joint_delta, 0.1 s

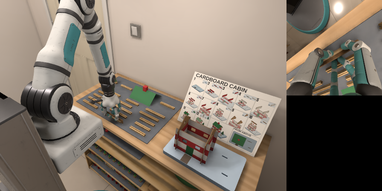R joints -17 40 127 -1 13 22, 430 115 834, 0 0 -100, 100 -7 1, 20, tips 0 -17 147, 41 -13 147, 11 15 147, -11 15 147, -41 -13 147. Torso joints 760. Base. Camera -161 -499 1577, 67 45 -59, 55 -84 -1

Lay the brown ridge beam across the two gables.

R500500500500500500497t500505500i500500500m498497500r501497500l500500500 B500500500
